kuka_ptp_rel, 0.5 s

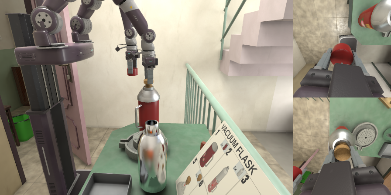R joints -15 38 36 72 1 34 -1, 487 -76 306, 0 1 -100, 26 -97 -1, 50. L joints -13 34 17 116 2 13 -2, 380 112 323, -1 0 -100, -24 -97 1, 64. Torso joints 937. Base. Camera 520 -1014 539, -5 94 -33, 100 4 -2

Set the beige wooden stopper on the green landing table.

R: PTP_REL {A1 0.03, A2 -2.81, A3 -0.93, A4 1.29, A5 -0.02, A6 2.47, A7 0.00}
R: GRIP(40.1)
L: PTP_REL {A1 0.02, A2 0.06, A3 -0.03, A4 -0.08, A5 0.01, A6 0.08, A7 -0.02}
L: GRIP(54.0)
